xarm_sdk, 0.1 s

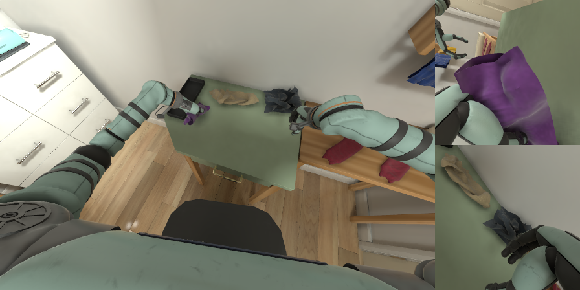R 470 -211 902, 0 0 -100, 100 0 0, 40, tips 13 13 105, 18 66 105, 3 66 106. L 556 159 822, 47 -18 -86, 23 97 -8, 4, tips 14 -20 104, 17 -35 103, 3 -39 106. Base. Camera 138 10 1333, 46 8 -88, 13 -99 -2
right.set_servo_cartesian([469.9, -211.0, 902.3, 179.9, -0.1, 89.9])
right.set_gripper_position(422)
right.move_thumb(12.8, 13.2, 104.5)
right.move_index(17.8, 65.7, 105.4)
right.move_middle(3.2, 65.8, 105.5)
left.set_servo_cartesian([556.3, 158.8, 821.9, -174.9, 30.1, 168.9])
left.set_gripper_position(43)
left.move_thumb(14.0, -20.4, 104.1)
left.move_index(16.7, -35.0, 102.8)
left.move_middle(3.1, -39.1, 106.3)
base.move(0.0, 0.0, 0.0)

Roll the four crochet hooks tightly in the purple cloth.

right.set_servo_cartesian([469.8, -211.0, 902.4, 179.9, -0.1, 89.9])
right.set_gripper_position(423)
right.move_thumb(13.0, 13.3, 104.5)
right.move_index(17.7, 66.1, 105.3)
right.move_middle(3.1, 65.8, 105.5)
left.set_servo_cartesian([554.8, 158.3, 820.6, -174.7, 32.7, 169.0])
left.set_gripper_position(0)
left.move_thumb(13.4, -25.9, 103.1)
left.move_index(16.2, -34.1, 102.4)
left.move_middle(4.1, -36.1, 104.2)
